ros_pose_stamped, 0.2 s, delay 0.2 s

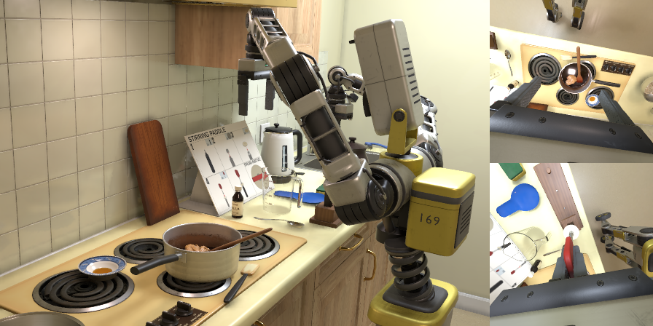R 393 -382 288, -1 0 -100, -99 12 1, 8. L 368 142 453, 0 0 -100, 0 100 0, 110. Base. Camera -375 1341 673, 52 -81 -25, -83 -55 4
right_pose: {position: {x: 0.3925, y: -0.3822, z: 0.2881}, orientation: {x: 0.665, y: -0.747, z: -0.004, w: 0.002}}
right_gripper: {position: 0.0084}
left_pose: {position: {x: 0.3681, y: 0.1423, z: 0.4529}, orientation: {x: -0.001, y: 1.000, z: 0.000, w: 0.000}}
left_gripper: {position: 0.1100}
base: {forward: 0.0000, left: 0.0000, turn_left: 0.000}

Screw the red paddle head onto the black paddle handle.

right_pose: {position: {x: 0.3928, y: -0.3833, z: 0.2880}, orientation: {x: 0.359, y: -0.933, z: 0.002, w: -0.002}}
right_gripper: {position: 0.0484}
left_pose: {position: {x: 0.3684, y: 0.1421, z: 0.4527}, orientation: {x: -0.001, y: 1.000, z: 0.000, w: 0.000}}
base: {forward: -0.0001, left: 0.0000, turn_left: 0.000}
